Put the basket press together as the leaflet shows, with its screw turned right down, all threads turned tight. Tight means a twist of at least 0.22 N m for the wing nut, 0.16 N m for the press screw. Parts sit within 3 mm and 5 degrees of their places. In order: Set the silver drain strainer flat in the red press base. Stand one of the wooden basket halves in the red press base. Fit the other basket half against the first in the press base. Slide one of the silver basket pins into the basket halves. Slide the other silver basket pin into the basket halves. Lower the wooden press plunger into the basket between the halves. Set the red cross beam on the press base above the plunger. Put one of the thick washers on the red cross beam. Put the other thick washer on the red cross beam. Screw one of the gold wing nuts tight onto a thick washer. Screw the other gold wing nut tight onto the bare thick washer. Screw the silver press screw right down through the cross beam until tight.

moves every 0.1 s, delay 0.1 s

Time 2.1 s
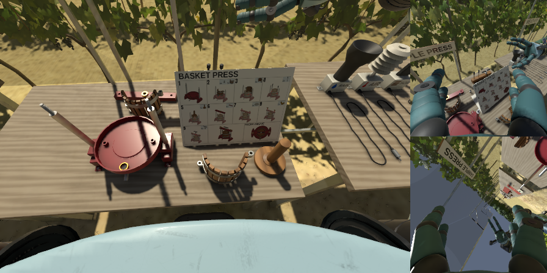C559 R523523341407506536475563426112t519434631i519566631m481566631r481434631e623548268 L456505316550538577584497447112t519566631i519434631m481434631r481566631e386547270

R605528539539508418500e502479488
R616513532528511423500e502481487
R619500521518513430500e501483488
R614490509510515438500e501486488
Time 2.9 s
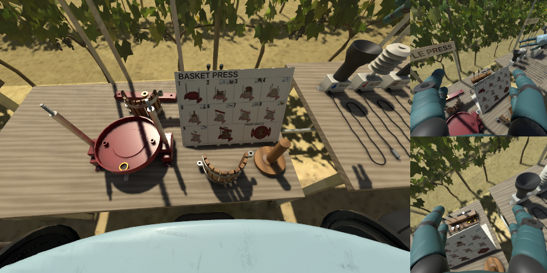C559 R598536358507567574592524469112t519434631i519566631m481566631r481434631e625538259 L456505316550538577584497447112t519566631i519434631m481434631r481566631e386548270

R535488489498508484500
R517493494499505491500
R506497497
hold
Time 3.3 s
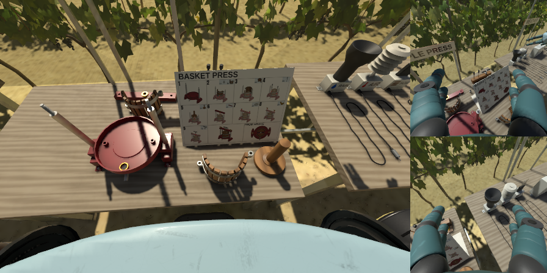C559 R614532354531565570591501459112t519434631i519566631m481566631r481434631e625537257 L456505316550538577584497447112t519566631i519434631m481434631r481566631e386548270

R499499499500500500500
hold
Rt500501500i500499500m500499500r500501500 Lt500499500i500501500m500501500r500499500
R499508499502495500500t500512500i500488500m500488500r500512500 L502502507t500488500i500512500m500512500r500488500
R499521498505488499500 L505506519499502499500t500488500i500512500m500512500r500488500
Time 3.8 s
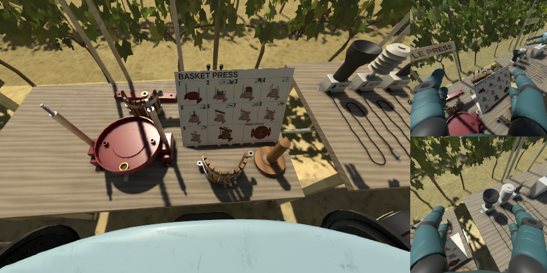C559 R615532354532564570591500458112t519434631i519566631m481566631r481434631e625537258 L456505316550538577584497447112t519566631i519434631m481434631r481566631e386548270

R501539498509479499500t500511500i500489500m500489500r500511500 L511513536498503498500t500489500i500511500m500511500r500489500
R502554497512471498500t500511499i500490499m500490499r500510499 L516519552498504498500t500489500i500511500m500511500r500489500
R502557497513469498500t500511500i500489500m500489500r500511500 L519524563498505497500t500489500i500511500m500511500r500489500
R501550496512472498500t500511500i500489500m500489500r500511500e502549459 L520527568497505497500t500489500i500511500m500511500r500489500
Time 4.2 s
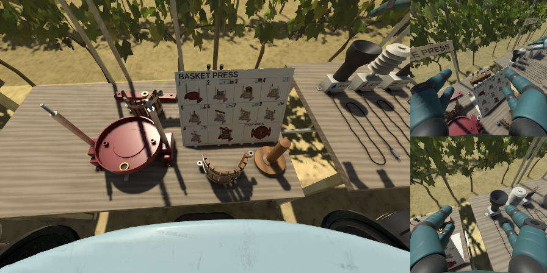C559 R615543355517558580598501478087t519449631i519552631m481552631r481448631e629549249 L459509327553539575583495444087t519551631i519448631m481448631r481552631e389550274

R500533497509481499500t500512500i500488500m500488500r500512500e499533473 L519531569497504497500t500489500i500511500m500511500r500489500
R499517498t500512500i500489500m500489500r500511500e498519488 L517533569498504497500t500489500i500511500m500511500r500489500
R498505499502496500500t500512500i500489500m500489500r500511500e499508497 L516537567498503497500t500489500i500511500m500511500r500489500
Rt500505500i500489500m500489500r500511500e500501500 L515540565498503498500t500488500i500512500m500512500r500488500
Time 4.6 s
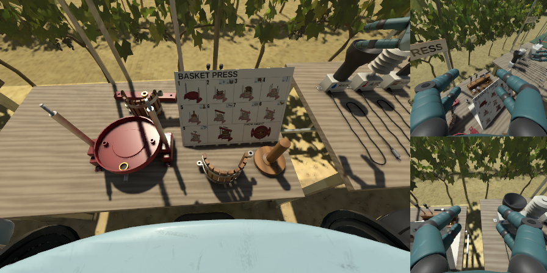C559 R614556354497548588600500504059t519464631i519539631m481539631r481461631e629562238 L466519351559540570579490439060t519537631i519461632m481461632r481539632e396556282

Rt500504500i500495500m500495500r500505500 L515545563498502498500t500493500i500512500m500512500r500488500
Rt500501500 L514547560498501499500t500494500i500505500m500505500r500495500
Rt500507499i500493499m500493499r500507499 L513552557t500496499i500506499m500506499r500494499
Rt500501499i500498499m500498499r500502499 L511556553499500500500t500495499i500506499m500506499r500494499
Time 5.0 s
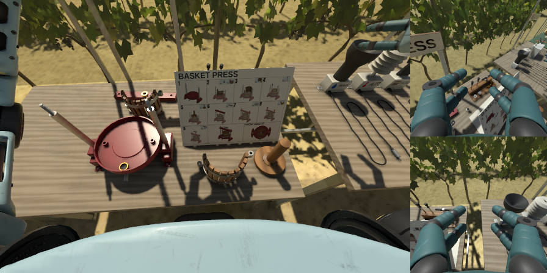C559 R614556354496547588600500505044t519471631i519531631m481531631r481469631e629563237 L472534373562541566576486437037t519526632i519473632m481473632r481527632e405561289

Rt500505499i500491498m500491498r500509498 L509562547499500501500t500491497i500514496m500514496r500486496
Rt500498500i500501500m500501500r500499500 L508566541498500501500t500497499i500504499m500504499r500496499
L506570533498500502500t500502501i500498501m500498501r500502501
Rt500497501 L504573526498500503500t500505502
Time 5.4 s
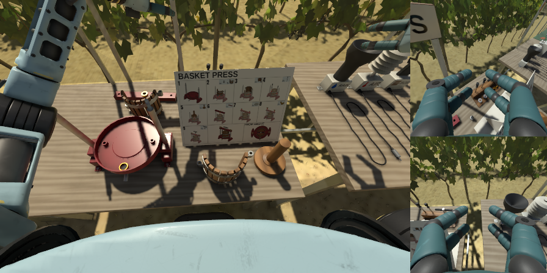C559 R614556354496548588600500505034t519475630i519525630m481525630r481475630e629563237 L476554390563544564576485436020t519518629i519482629m481482629r481518629e413567293

L502576517499500505500
L500578508499500506500
L499578498499500506500
L497577489499501507500
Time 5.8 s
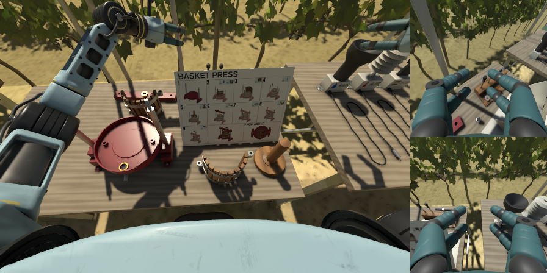C559 R614556354496548588600500505040t519472631i519528631m481528631r481472631e629563237 L477580398561548563576487436029t519523631i519477631m481477631r481523631e418574293

L496576481499501507500e495532482
L495574474499502508500e492532479
L495571469499502508500e490530476
L494568466499503508500
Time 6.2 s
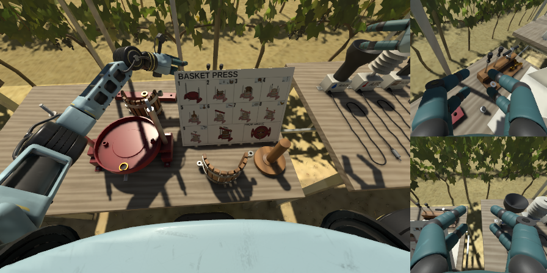C559 R614556354496547588600500505040t519472631i519528631m481528631r481472631e629563237 L476604394558553562576492436030t519523631i519477631m481477631r481523631e417585287

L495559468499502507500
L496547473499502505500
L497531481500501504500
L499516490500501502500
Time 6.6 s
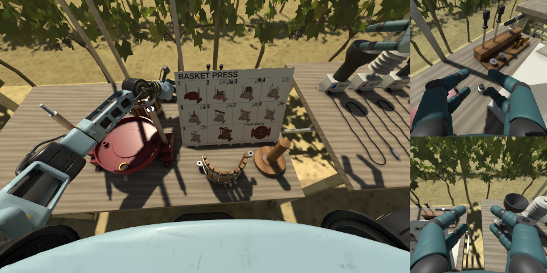C559 R614556354496547588600500505040t519472631i519528631m481528631r481472631e629563237 L475629382554559560575499434030t519523631i519477631m481477631r481523631e413594280

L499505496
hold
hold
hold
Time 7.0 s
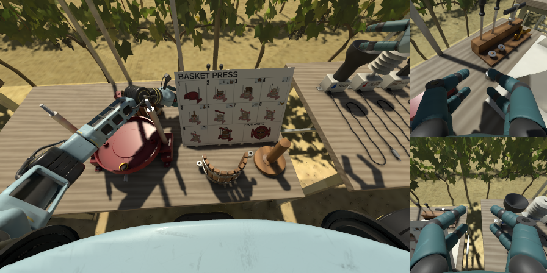C559 R614556354496547588600500505040t519472631i519528631m481528631r481472631e629563237 L474634380554560559574500433030t519523631i519477631m481477631r481523631e412595278

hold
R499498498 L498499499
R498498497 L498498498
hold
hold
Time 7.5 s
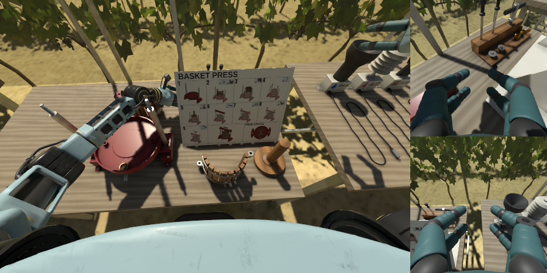C559 R614556354496548588600500505040t519472631i519528631m481528631r481472631e629563237 L474633380554560559574500433030t519523631i519477631m481477631r481523631e412595278

hold
hold
L504492508499501501500
L506482514497503502500
L498466507496507504500
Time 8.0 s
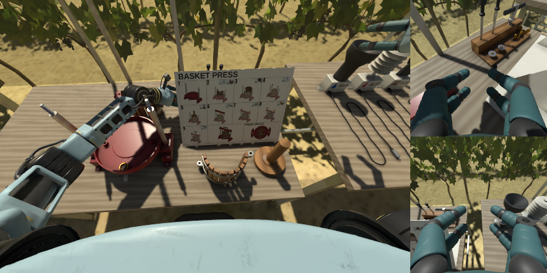C559 R614556353496547588600500505040t519472631i519528631m481528631r481472631e629563237 L474633380554560559574500433030t519523631i519477631m481477631r481523631e412594279

L485453494495511505500
L467447485496513506500
L456449486496512504500
L450461504497507502500
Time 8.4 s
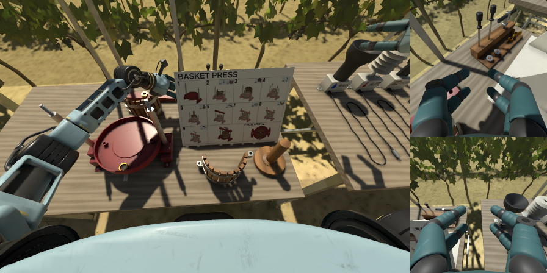C559 R614556353496548588600500505040t519472631i519528631m481528631r481472631e629563237 L471619380556566550566501425030t519523631i519477631m481477631r481523631e409587282

L452473524498501501500
L462485535500497500500
L474492532500495500500
L485496520
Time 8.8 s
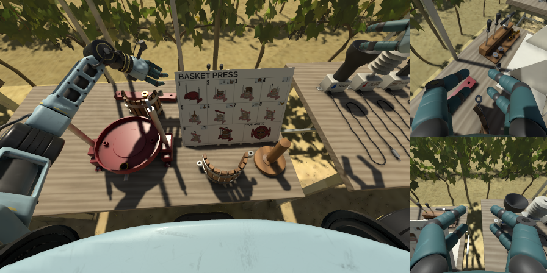C559 R614556354496547588600500505040t519472631i519528631m481528631r481472631e630563237 L455608386557569546563500422030t519523631i519477631m481477631r481523631e408579286

hold
L497499501501499500500
L498500499
hold
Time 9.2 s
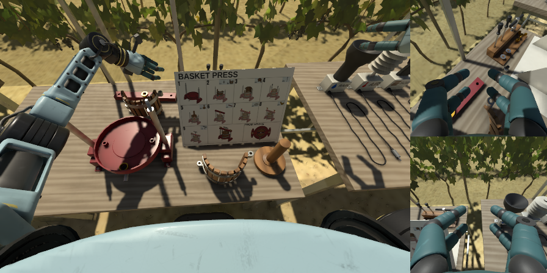C559 R614556353496547588600500505040t519472631i519528631m481528631r481472631e629563237 L452608391555568547565500424030t519523631i519477631m481477631r481523631e411577289

B500500499
B499503491
B497507476
B496512458
